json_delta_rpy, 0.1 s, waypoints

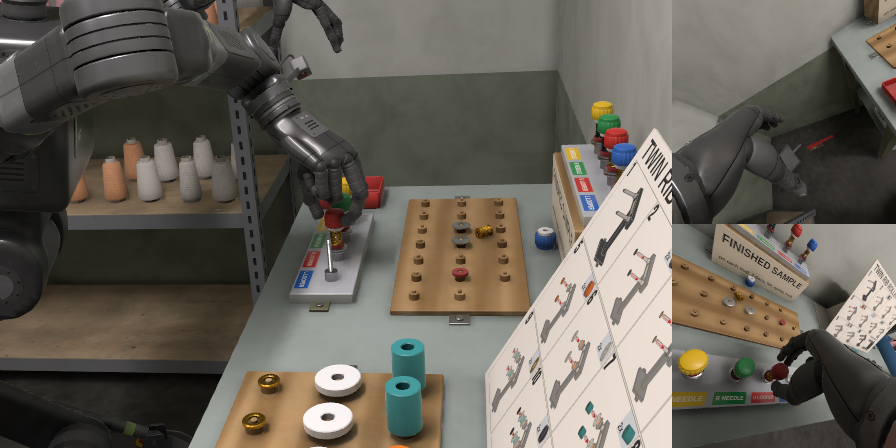R 453 -256 82, 2 -2 -100, 79 -61 3, 32, tips 15 23 124, 24 71 125, 6 70 126, -10 40 66, -21 39 59. L 468 252 196, 0 0 -100, -100 0 0, 96, tips 15 12 123, 21 -106 124, 4 -106 125, -13 -107 122, -28 -104 102. Base. Camera 363 -1309 508, 8 92 -39, 99 -12 -7

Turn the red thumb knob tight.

{"right": {"position": {"x": -0.2, "y": -2.0, "z": 0.0}, "rotation": {"roll": 0.1, "pitch": -0.6, "yaw": 30.0}, "thumb": {"thumb_x": 0.0, "thumb_y": -0.3, "thumb_z": 0.8}, "index": {"index_x": 0.0, "index_y": -0.9, "index_z": 0.0}, "middle": {"middle_x": 0.0, "middle_y": -0.1, "middle_z": 0.0}, "ring": {"ring_x": 0.0, "ring_y": -0.4, "ring_z": -0.7}, "little": {"little_x": 0.2, "little_y": -0.1, "little_z": 0.1}}, "left": {"position": {"x": 0.2, "y": 0.4, "z": -0.7}, "rotation": {"roll": 0.1, "pitch": 0.0, "yaw": 0.0}}, "base": {"forward": 0.1, "left": 0.1, "turn_left": 0.0}}
